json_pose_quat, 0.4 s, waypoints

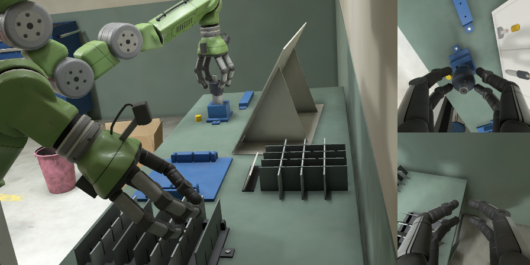R 599 -303 167, 69 16 -71, 23 -97 0, 17, tips 18 -16 146, 18 17 146, -18 17 146, -18 -17 146. L 433 615 115, 0 0 -100, 90 -43 0, 44, tips 18 30 147, 18 -30 147, -18 -29 147, -18 30 146. Base. Camera 798 -843 469, -27 91 -32, 96 25 -12
{"right": {"position": [0.599, -0.303, 0.167], "rotation": [0.043, -0.918, -0.108, -0.380], "gripper": 0.017, "thumb": [0.018, -0.016, 0.146], "index": [0.018, 0.017, 0.146], "middle": [-0.018, 0.017, 0.146], "ring": [-0.018, -0.017, 0.146]}, "left": {"position": [0.433, 0.615, 0.115], "rotation": [0.002, 0.845, 0.535, -0.001], "gripper": 0.044, "thumb": [0.018, 0.030, 0.147], "index": [0.018, -0.030, 0.147], "middle": [-0.018, -0.029, 0.147], "ring": [-0.018, 0.030, 0.146]}, "base": [0.000, 0.000, 0.000]}

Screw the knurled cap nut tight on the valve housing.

{"right": {"thumb": [0.018, -0.017, 0.146]}, "left": {"position": [0.433, 0.615, 0.114], "rotation": [0.001, 0.849, 0.529, -0.001], "gripper": 0.025, "thumb": [0.018, 0.019, 0.147], "index": [0.018, -0.019, 0.147], "middle": [-0.018, -0.019, 0.147], "ring": [-0.018, 0.019, 0.146]}}
